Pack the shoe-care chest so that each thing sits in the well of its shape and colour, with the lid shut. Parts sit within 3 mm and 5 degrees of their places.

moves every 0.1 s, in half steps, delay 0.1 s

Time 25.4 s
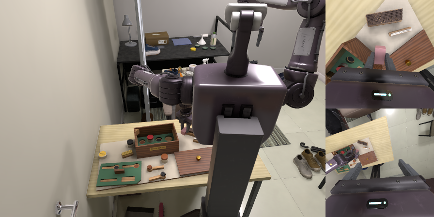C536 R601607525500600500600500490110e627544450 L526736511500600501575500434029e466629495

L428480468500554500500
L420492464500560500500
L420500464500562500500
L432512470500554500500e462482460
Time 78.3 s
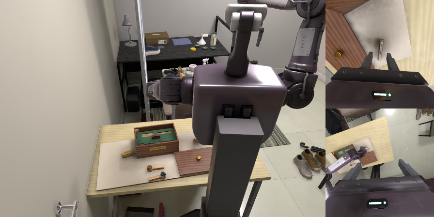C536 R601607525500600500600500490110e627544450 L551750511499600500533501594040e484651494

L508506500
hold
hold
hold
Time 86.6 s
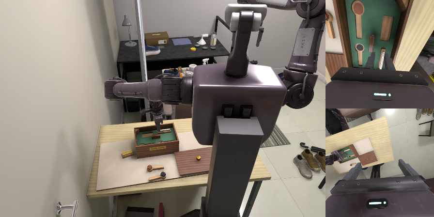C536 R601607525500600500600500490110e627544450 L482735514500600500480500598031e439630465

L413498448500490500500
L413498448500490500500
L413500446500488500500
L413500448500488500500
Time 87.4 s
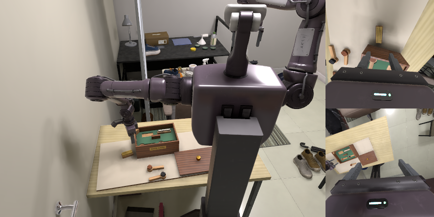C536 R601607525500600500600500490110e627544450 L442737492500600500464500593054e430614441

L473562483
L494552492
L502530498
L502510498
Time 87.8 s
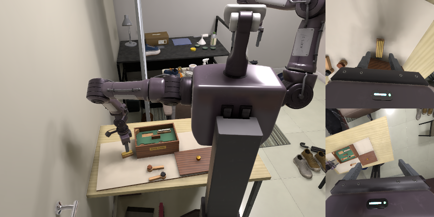C536 R601607525500600500600500490110e627544451 L435750488501600500462501592054e431618444

hold
hold
hold
hold
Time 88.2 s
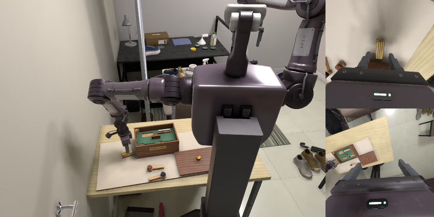C536 R601607525500600500600500490110e627544450 L435751488501600500462500592054e431619445

L502508498500498502500
L502520498
L502538498
L502550498500500500483
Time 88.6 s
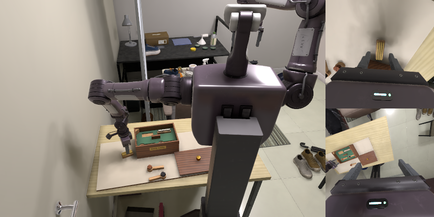C536 R601607525500600500600500490110e627544450 L435754488500600500461500592054e431621446

L502542498
L502526496
L502512498
hold
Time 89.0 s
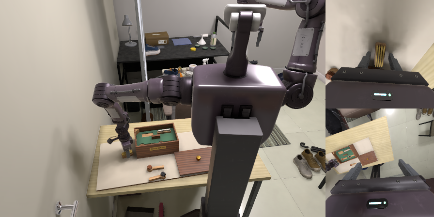C536 R601607525500600500600500490110e627544450 L435763488500600500461500592045e433628450

hold
L502496498500500502463
hold
hold
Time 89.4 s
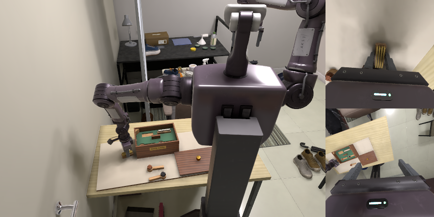C536 R601607525500600500600500490110e627544450 L435763488499600500461500592029e433628450

hold
hold
hold
L502490498
L502480498
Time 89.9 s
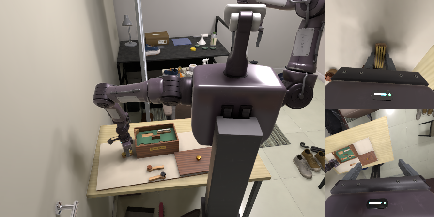C536 R601607525500600500600500490110e627544450 L435763488499600500461500592029e433628450

L500458498
L500438498
L502424498
L504420498
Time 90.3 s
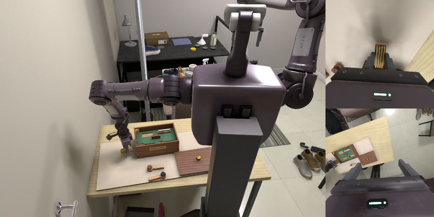C536 R601607525500600500600500490110e627544450 L435753488499600500461500592029e431622447

L504420500
L508426504500502498500
L523444517500506498500
L540464532500508500500
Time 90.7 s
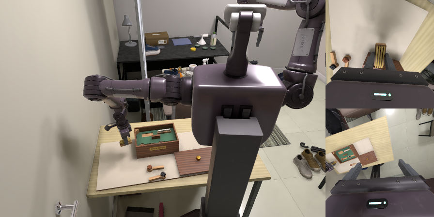C536 R601607525500600500600500490110e627544450 L436736489500600500462500592029e430611439

L557482549500512500500
L567494559500514500500
L573500564500516500500
L573502562500516500500
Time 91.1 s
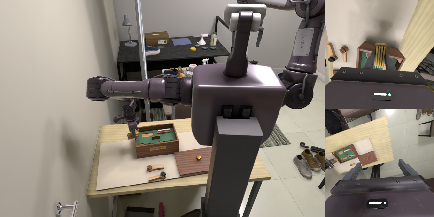C536 R601607525500600500600500490110e627544451 L449733500500600500471500596029e430615443

L571508558500516500500e519542563
L565520555500514500500e526540569
L550536541502510500500
L533548522500508500500
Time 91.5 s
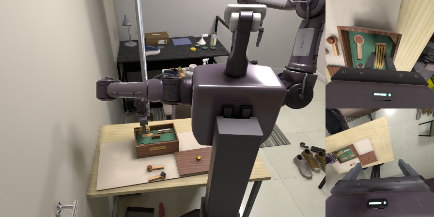C536 R601607525500600500600500490110e627544450 L464737514500600500482500598029e434625457

L515536509
L504518502
hold
hold
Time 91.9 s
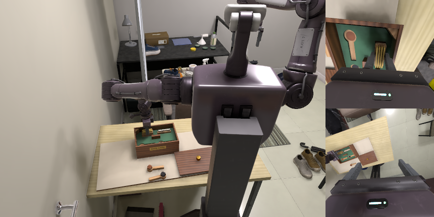C536 R601607525500600500600500490110e627544450 L466744516500600500485500599029e438630463

hold
hold
L502502498
L502506498502500502500
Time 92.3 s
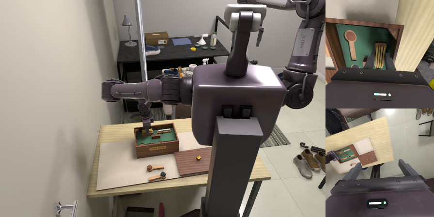C536 R601607525500600500600500490110e627545450 L466744516500600500485500599029e438630463

L500510496
L502514496
L502512496
L502508498
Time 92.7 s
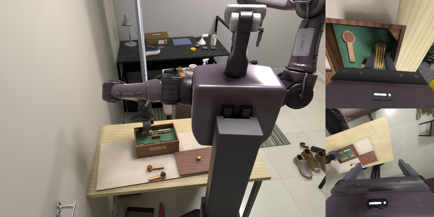C536 R601607525500600500600500490110e627545450 L466747516499600500485500599029e438631463

hold
hold
L502498498500500500510
L502498498500500500508
hold
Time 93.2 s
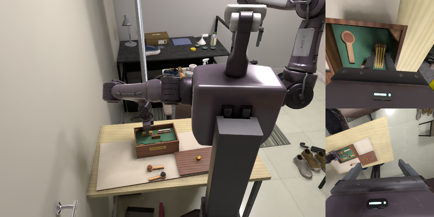C536 R601607525500600500600500490110e627545450 L466748516500600500485500599029e439632463

hold
hold
L502490498
L502478498
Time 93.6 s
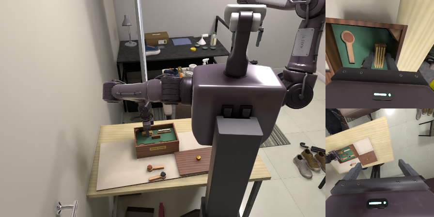C536 R601607525500600500600500490110e627545450 L466748516500600500485500599037e439632463

L502456496
L503438488500500500503
L508442468
L515456445
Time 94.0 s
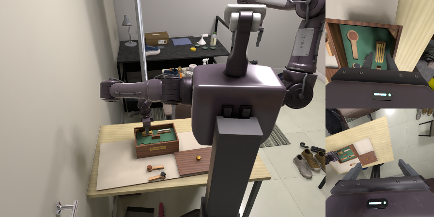C536 R601607525500600500600500490110e627544450 L466739515500600500485500599037e436628460

L520476421
L523492407
L525498401
L525500401
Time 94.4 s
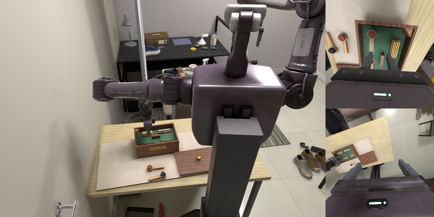C536 R601607525500600500600500490110e627545450 L470733499499600500485499599040e432621450

L525508401
L525518405500502500500
L523536411
L522552417
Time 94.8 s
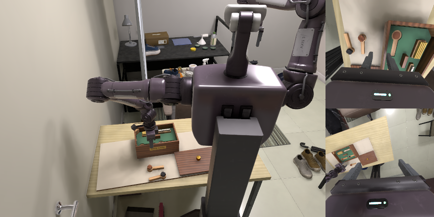C536 R601607525500600500600500490110e627545450 L475735477499600500485499599040e430616443

L520560427
L515560441
L508544464
L505522484
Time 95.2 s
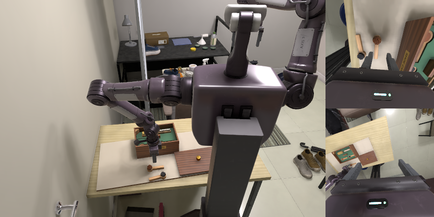C536 R601607525500600500600500490110e626545451 L479748462499600500485500599040e431621444

L504508494
hold
hold
hold
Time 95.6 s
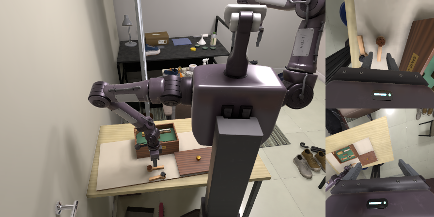C536 R601607525500600500600500490110e627545451 L479751460499600500486500599040e431623445

L500508500500502498500
L500520500
L502540498
L502552498500500500483
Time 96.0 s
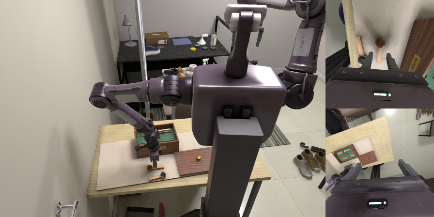C536 R601607525500600500600500490110e627545450 L479755460500600500486500599040e431625446

L502544498e513534523
L500526498
L500510498
L502502496
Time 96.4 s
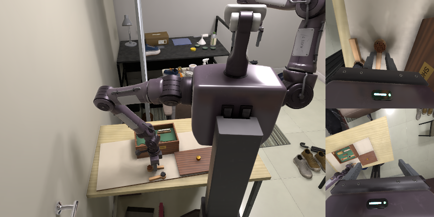C536 R601607525500600500600500490110e627544451 L479763460500600500486500599026e434631450

hold
L502498498500500500477
hold
hold
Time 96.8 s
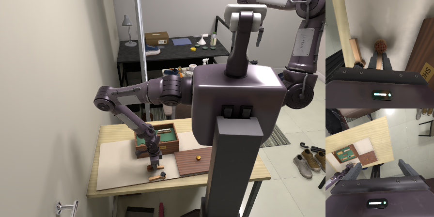C536 R601607525500600500600500490110e627544450 L479763460501600500486500599015e434632450

hold
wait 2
L502490498
L502478498
L500454498
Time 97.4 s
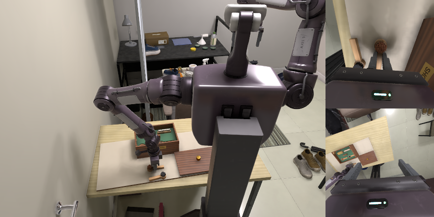C536 R601607525500600500600500490110e627545451 L479763460501600500486500599015e434631450

L498430502
L493420520
L488418537
L481422555
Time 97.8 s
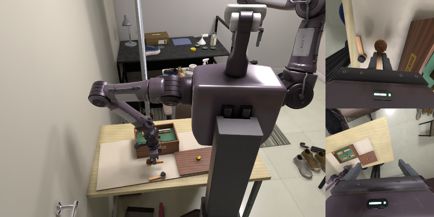C536 R601607525500600500600500490110e627544451 L478749462501600500486500599015e431621444

L476430569500498502500
L470444580
L468460584500498500500
L470488580
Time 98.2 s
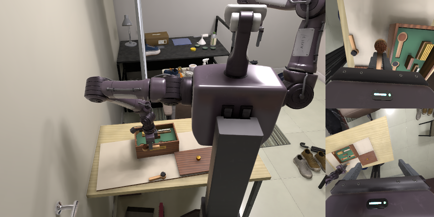C536 R601607525500600500600500490110e627545451 L473734477500600500486500599015e430614441

L474516569
L484542547
L493556520
L498544504
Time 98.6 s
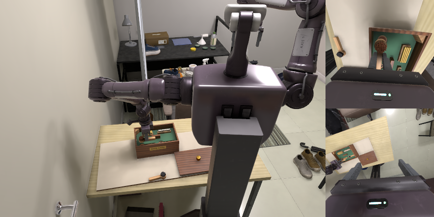C536 R601607525500600500600500490110e627544450 L467737492501600500485500599015e431619447

L502524498
L502508496
hold
hold
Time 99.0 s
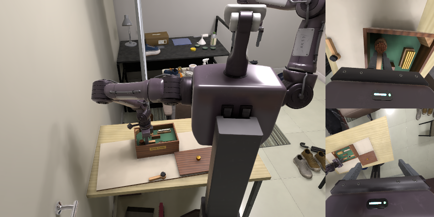C536 R601607525500600500600500490110e627544450 L467744493500600500485500599015e432623450

hold
L500502500500498502500
L500506498
L502512496
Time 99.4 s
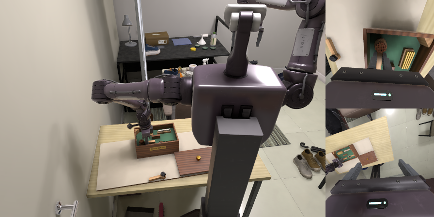C536 R601607525500600500600500490110e627544450 L466744493500600500484500599015e432623450

L502516498
L502514498
L502508498
hold
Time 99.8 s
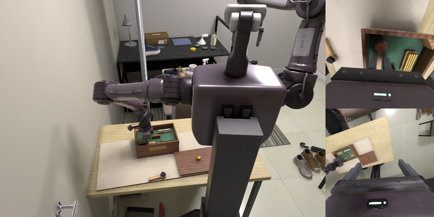C536 R601607525500600500600500490110e627544450 L466747493500600500484500599015e433625451

hold
L502500496500500500512
hold
hold
L500500498500500502500
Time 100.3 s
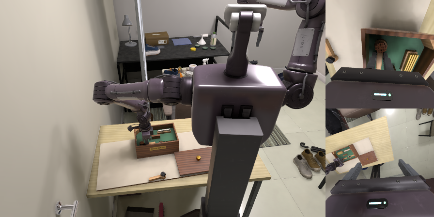C536 R601607525500600500600500490110e627544450 L467748493500600500484500599026e433625451

L502498500
L502490500
L502478498
L502460496
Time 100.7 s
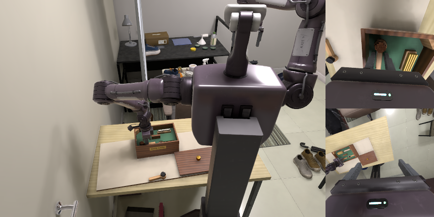C536 R601607525500600500600500490110e627544450 L466747493500600500484500599027e433625451

L502446494
L505450484
L512464469500498500513
L521480445500496500500
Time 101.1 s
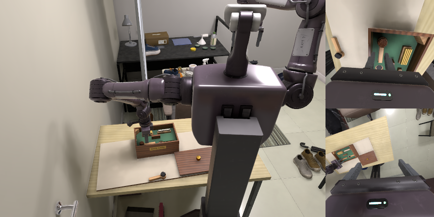C536 R601607525500600500600500490110e627544450 L467737491500600500484500599027e431620447

L528492422500494500500
L531498412500494500500
L533500410500492500500
L533506408500492500500
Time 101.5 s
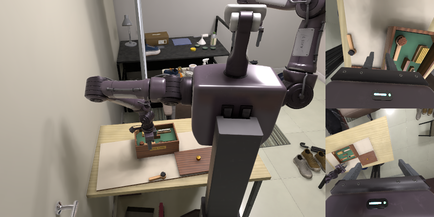C536 R601607525500600500600500490110e627544450 L473735474500600500480500598039e430614441

L533516410500494500500
L530532416500494500500
L528548422500494498500
L526556429500496498500
